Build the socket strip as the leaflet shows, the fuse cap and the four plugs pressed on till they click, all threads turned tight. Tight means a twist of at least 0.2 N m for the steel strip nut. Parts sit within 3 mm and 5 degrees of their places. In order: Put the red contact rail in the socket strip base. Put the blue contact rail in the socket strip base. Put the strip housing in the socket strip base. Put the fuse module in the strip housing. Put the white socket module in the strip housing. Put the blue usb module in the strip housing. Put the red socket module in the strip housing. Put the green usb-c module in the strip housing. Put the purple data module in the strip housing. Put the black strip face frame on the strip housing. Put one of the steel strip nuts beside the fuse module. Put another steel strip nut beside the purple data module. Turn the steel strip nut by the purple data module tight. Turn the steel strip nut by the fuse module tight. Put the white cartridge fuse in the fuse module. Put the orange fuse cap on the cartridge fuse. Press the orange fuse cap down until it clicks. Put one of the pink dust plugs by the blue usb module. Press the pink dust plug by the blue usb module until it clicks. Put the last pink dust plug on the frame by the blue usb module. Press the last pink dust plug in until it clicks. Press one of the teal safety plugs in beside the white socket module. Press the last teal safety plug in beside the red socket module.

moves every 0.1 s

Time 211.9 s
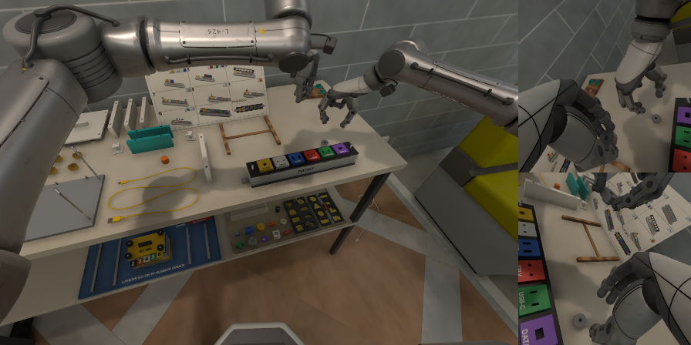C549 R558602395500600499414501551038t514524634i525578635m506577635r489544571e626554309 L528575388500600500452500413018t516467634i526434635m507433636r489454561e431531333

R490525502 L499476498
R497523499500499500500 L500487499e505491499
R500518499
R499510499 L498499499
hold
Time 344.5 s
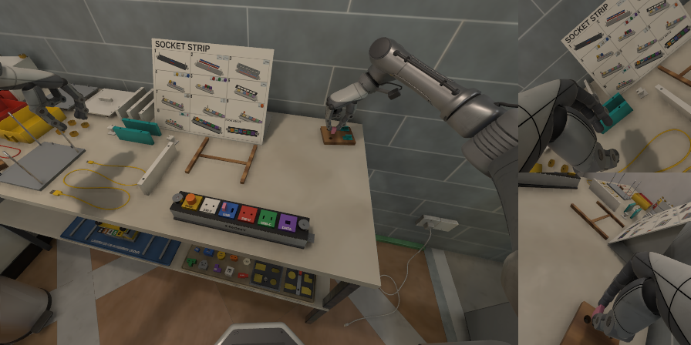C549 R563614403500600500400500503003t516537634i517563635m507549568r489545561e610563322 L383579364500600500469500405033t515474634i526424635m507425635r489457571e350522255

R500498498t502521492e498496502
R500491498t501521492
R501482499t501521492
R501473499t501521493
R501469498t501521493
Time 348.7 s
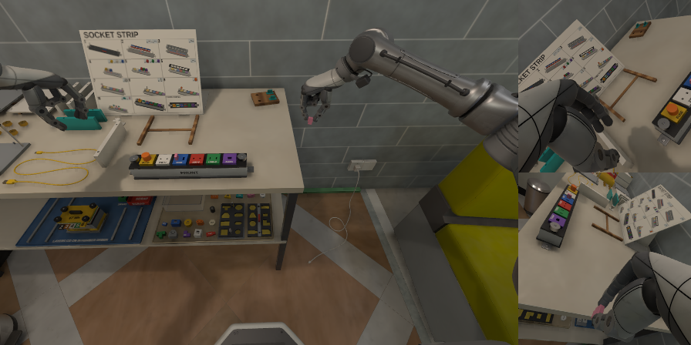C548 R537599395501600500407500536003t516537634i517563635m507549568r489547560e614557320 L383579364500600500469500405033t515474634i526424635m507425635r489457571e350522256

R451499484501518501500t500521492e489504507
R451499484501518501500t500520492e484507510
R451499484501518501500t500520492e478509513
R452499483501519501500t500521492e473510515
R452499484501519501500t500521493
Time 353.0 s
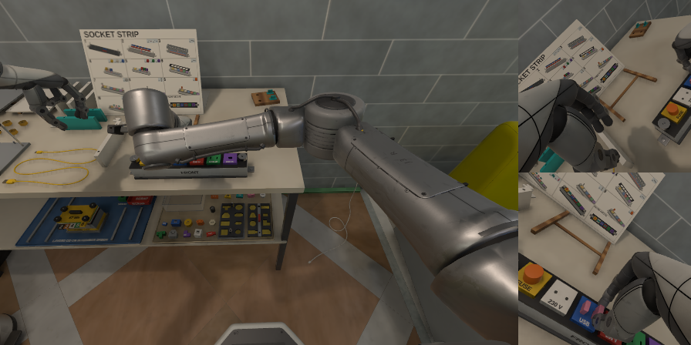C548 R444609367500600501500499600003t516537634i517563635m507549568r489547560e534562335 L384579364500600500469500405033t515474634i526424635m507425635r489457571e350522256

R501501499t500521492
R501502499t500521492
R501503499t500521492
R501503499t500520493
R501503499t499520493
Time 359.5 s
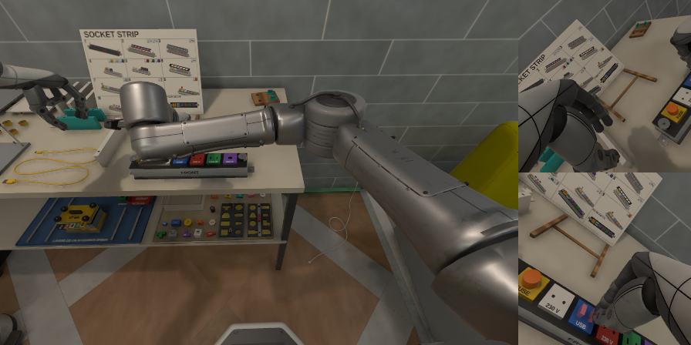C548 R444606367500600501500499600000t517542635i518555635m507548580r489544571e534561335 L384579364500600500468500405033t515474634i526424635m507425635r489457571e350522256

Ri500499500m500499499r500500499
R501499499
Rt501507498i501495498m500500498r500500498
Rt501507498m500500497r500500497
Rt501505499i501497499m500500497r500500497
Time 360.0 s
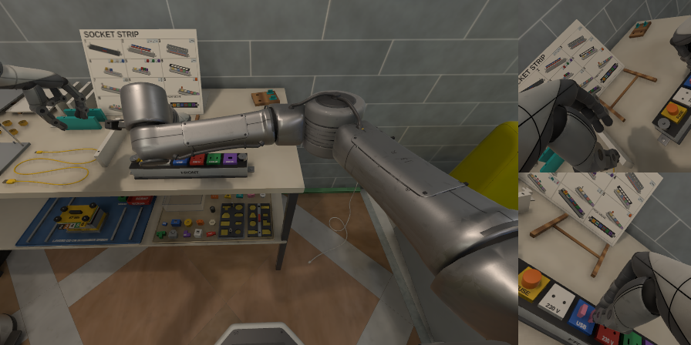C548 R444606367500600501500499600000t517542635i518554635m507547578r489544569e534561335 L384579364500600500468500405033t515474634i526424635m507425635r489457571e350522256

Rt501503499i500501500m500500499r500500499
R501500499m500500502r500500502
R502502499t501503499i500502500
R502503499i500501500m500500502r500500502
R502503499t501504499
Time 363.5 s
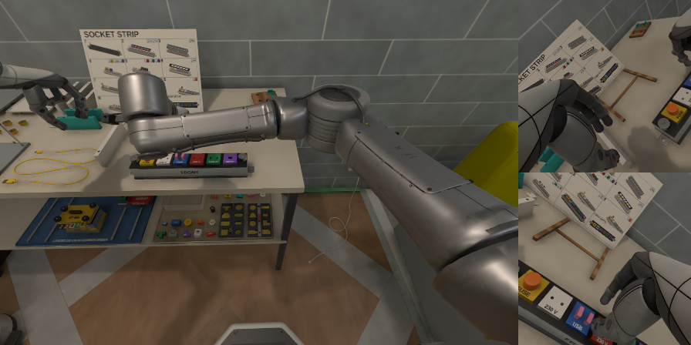C548 R444602367500600501497499600012t515531634i516571635m507547580r489543571e535558335 L384579364500600500468500405033t515474634i526424635m507425635r489457571e350522256

R501494499
R501490499
hold
R501497499
R502499499
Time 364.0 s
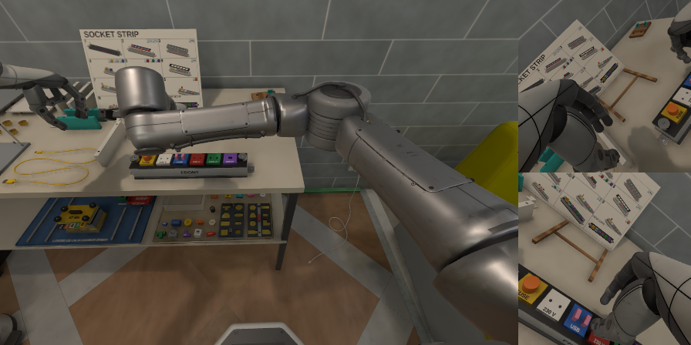C548 R444600367500600501497499600012t515531634i516571635m507547580r489543571e534557335 L384579364500600500468500405033t515474634i526424635m507425635r489457571e350522256

hold
hold
Rt499496501i500506502m499500505
Rt497484503i500520503m498505523
Rt495470501i505531501m498528546
Rt495466498i506530498m499554547
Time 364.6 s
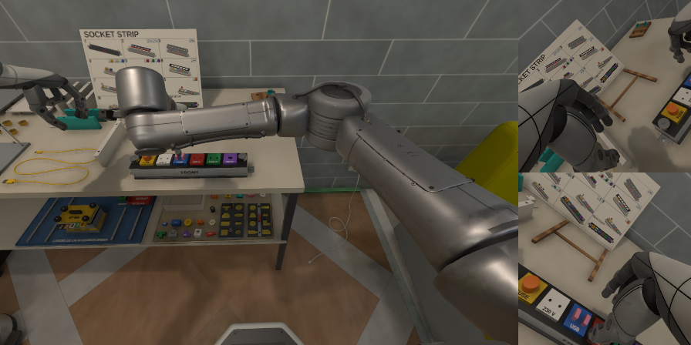C548 R444600367500600501497499600041t512514637i518591638m505553607r489543571e535557335 L384579364500600500468500405033t515474634i526424635m507425635r489457571e350522256

Rt496476496i504521496m501554528
Ri505511497m502538507
Ri504504499m502518500
hold
Rt500499500
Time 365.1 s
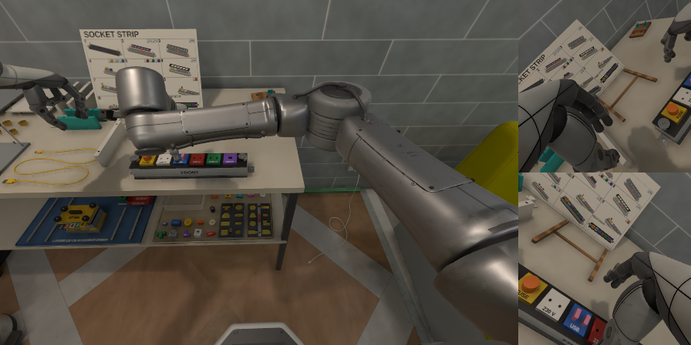C548 R444600367500600501497499600104t509491633i525612635m507612635r489543571e535557335 L384579364500600500468500405033t515474634i526424635m507425635r489457571e350522256

B501501500
B507503500
R500499499 B516508500
B526513500
B535518499
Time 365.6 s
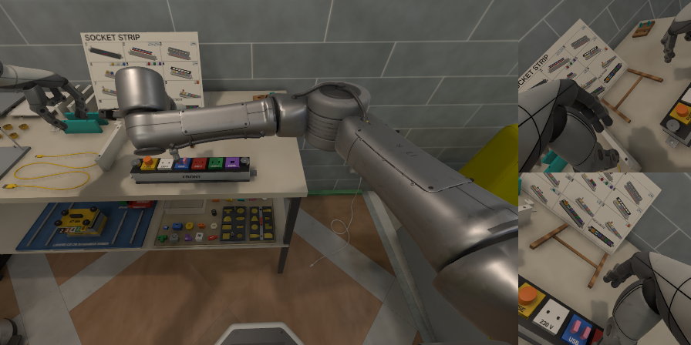C548 R443599368500600501497499600104t509490633i525612635m507613635r489543571e532557339 L384578365500600500469500405033t515474634i526424635m507425635r489457571e349522259

B542521500
B546523500
B548524500
B549525499
B547524499
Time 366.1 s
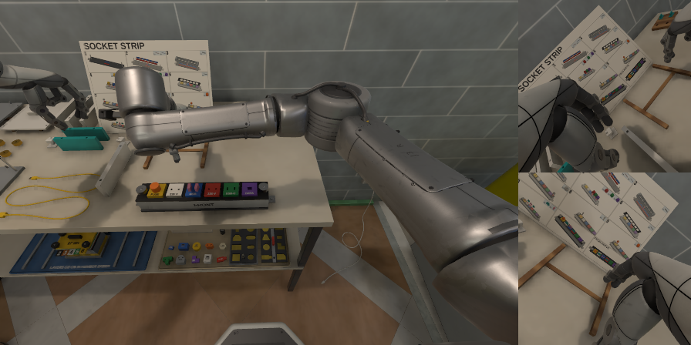C548 R444600367500600501497499600104t509490633i525612635m507613635r489543571e534557335 L384579364500600500468500405033t515474634i526424635m507425635r489457571e350522256

B542521500
B536518500
B529515500
B520510500
B509504500
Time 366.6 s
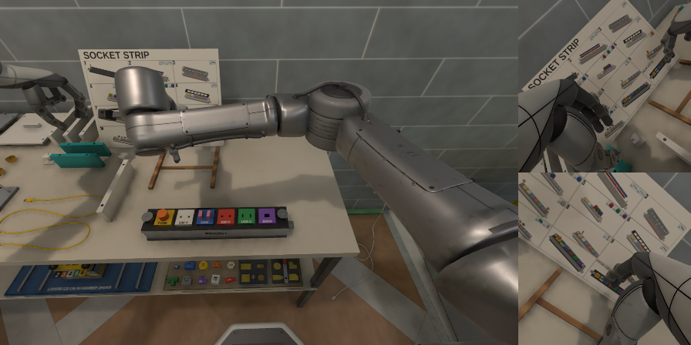C549 R444600366500600501497499600104t509490633i525612635m507613635r489543571e535557334 L384579364500600500468500405033t515474634i526424635m507425635r489457571e351522254

hold
hold
hold
hold
hold
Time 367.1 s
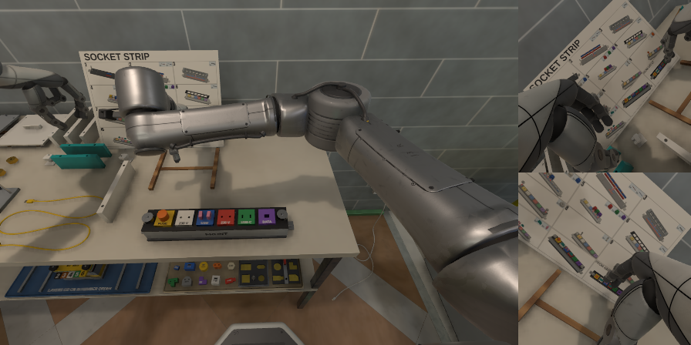C548 R444600367500600501497499600104t509490633i525612635m507613635r489543571e534557336 L384579364500600500469500405033t515474634i526424635m507425635r489457571e350522256

hold
hold
R510498504t500501500i500498500m500499500 L502498498
R520499511500499500500t501504501i500494501m500496500
R531500519500498500500t501507500i500492500m500492500
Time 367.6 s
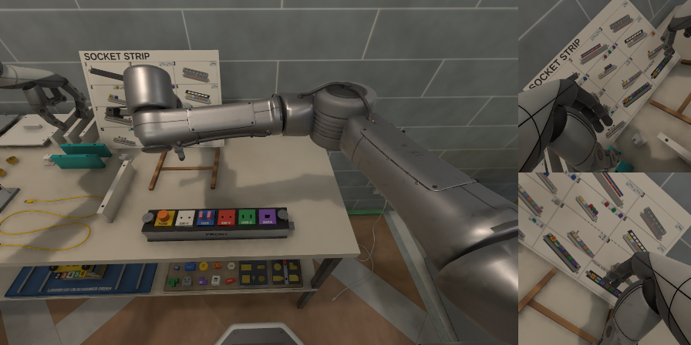C548 R448600370500600501497499600103t509492633i525609635m507612635r489543571e539557336 L384579364500600500468500405033t515474634i526424635m507425635r489457571e351522256

R539500526500498500500t501509500i500490500m500490500
R543500528500497500500t502510500i500490500m500489500e537500505
R543500527500497500500t502510500i500490500m500490500e539497503
R543500527500498500500t502510500i500490500m500490500
R544500528500498500500t502510500i500490500m500489500
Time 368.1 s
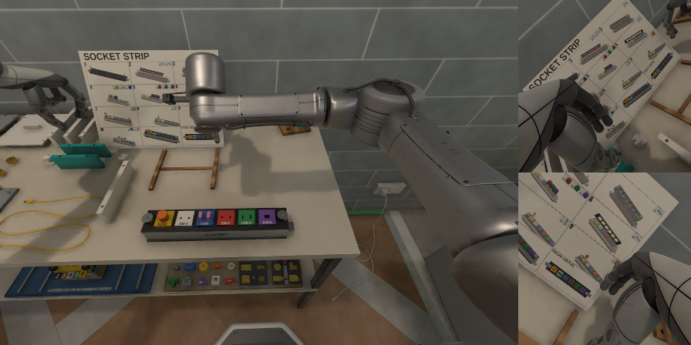C549 R467600383500600501492499600074t511505634i525594636m507597635r489543571e560557338 L384579364500600500468500405033t515474634i526424635m507425635r489457571e350522256

R544500528500497500500t502511500i500490500m500489500
R543500528500497500500t502511500i500489500m500489500
R543500528500498500500t502510500i500489500m500489500
R544500528500498500500t501509501i500489500m500489500e528498495
R544500528500498500500t501509501i500495500m500489500e527496494
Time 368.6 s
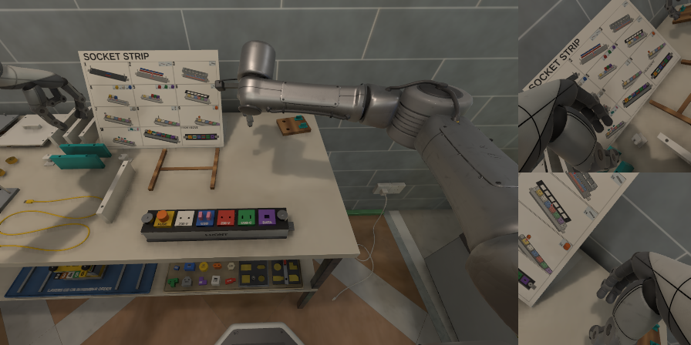C549 R493601401500600500487500599037t514523634i525575636m507577635r489543571e578557336 L384579364500600500469500405033t515474634i526424635m507425635r489457571e350522256

R544500528500498500500t501509500i500495500m500495500e522498495
R543500527500497500500t501503500m500496500e519500495
R543500528i500499500m500499500e518498494
R543500528501498501500t500504499i500498499m500497499r500500499e516496495
R543500527501497500500t500501500i500499500m500499500r501500500e512499496
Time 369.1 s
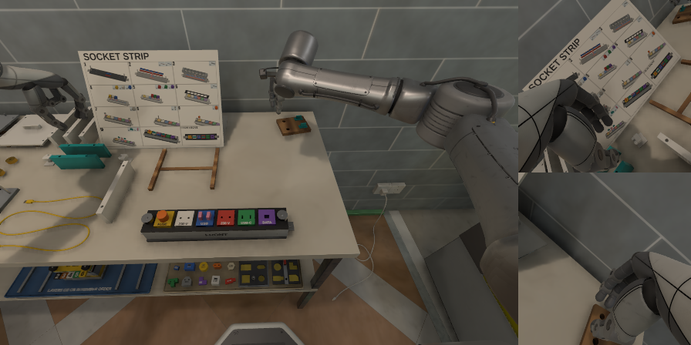C549 R514602416500600500483500598025t515529634i525571636m507570635r489543571e590555333 L384579364500600500469500405033t515474634i526424635m507425635r489457571e350522256

R544500527500497500500t500502500i500499500e508500497
R543501527500498500500t500505499i500497500m500498500r500500499e504500498
R536506523501499500500t500501500i501500500m500501500r499500500e501502499
R528512518501499500500t500499500i500501500m500501500
R515516509r500500501
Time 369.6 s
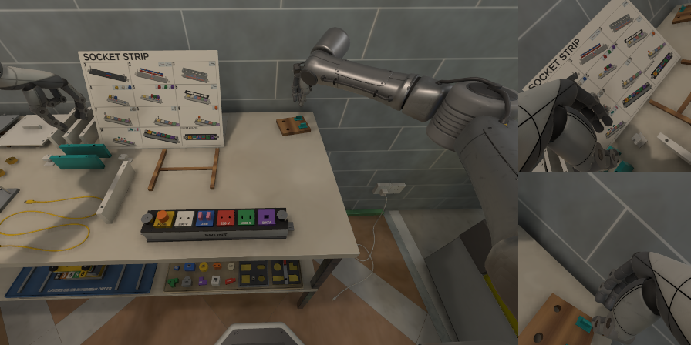C549 R537605431500600500478500598020t516533634i526569635m507569635r489543571e593556332 L384579364500600500469500405033t515474634i526424635m507425635r489457571e350522255

R505516502
R501511498
hold
hold
hold
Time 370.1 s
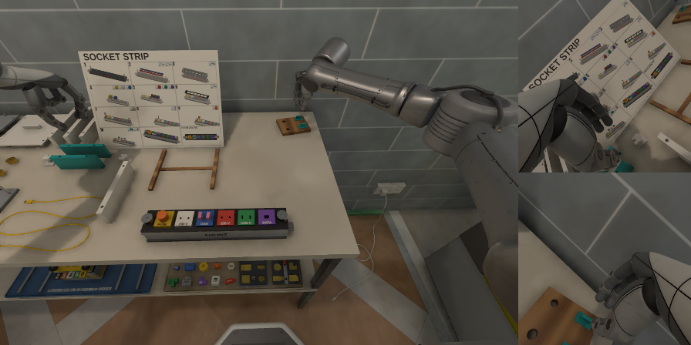C549 R538610432500600500478500598022t515532634i525570635m507570635r489543571e592559332 L384579364500600500469500405033t515474634i526424635m507425635r489457571e350522255

hold
hold
R500499499
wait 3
R501507499
R501515499500499500500
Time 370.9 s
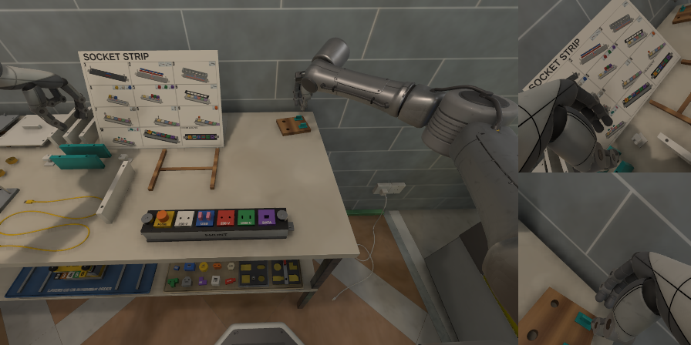C548 R538611432500600500478500598022t515532634i525570635m507570635r489543571e592559332 L384579364500600500468500405033t515474634i526424635m507425635r489457571e350522256

R501519499
R501518499
R500516498
R501513498
R501507499
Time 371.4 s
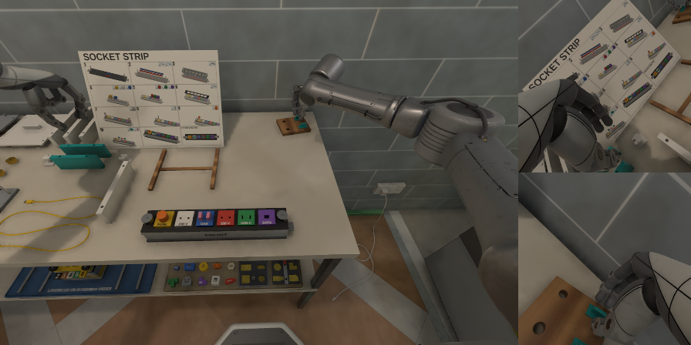C549 R538621432500600500477500597022t515532634i525570635m507570635r489543571e591565331 L384579364500600500468500405033t515474634i526424635m507425635r489457571e350522255

R501501499
hold
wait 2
Rt500501500i500499500m500498500
Rt501504500i500495500m500495500
hold
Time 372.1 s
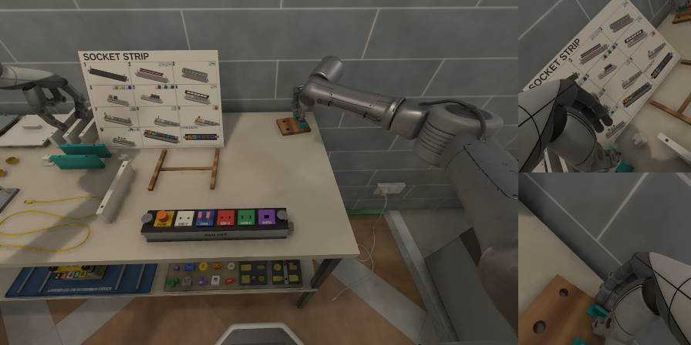C549 R538622432500600500477500597017t516534634i525567635m507566635r489543571e591565331 L384579364500600500469500405033t515474634i526424635m507425635r489457571e350522255

Rt501504500i500495500m500495500
Rt501503500i500495500m500495500
Rt500503500i500495500m500495500
Rt500503500i500495500m500495500
Rt500503501i500495500m500495500
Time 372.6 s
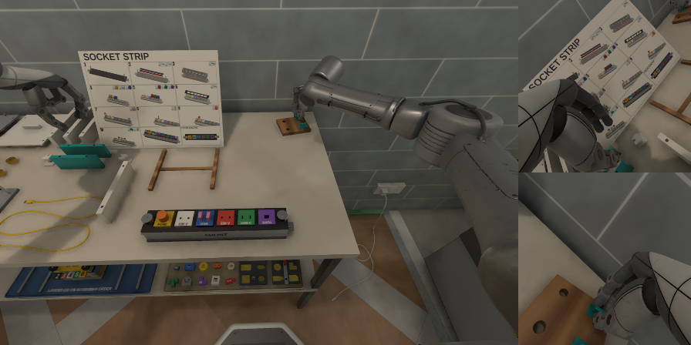C549 R538622432500600500477500597005t517538634i526560636m507560635r489543571e591565331 L384579364500600500468500405033t515474634i526424635m507425635r489457571e350522255

Rt501503501i500494500m500495500
Rt500503499i500498499m499499499
Rt501507497i499498498m499498498r500500498
Rt501511496i499497498m499497497r500500497
Rt501509497m500496498r500500497
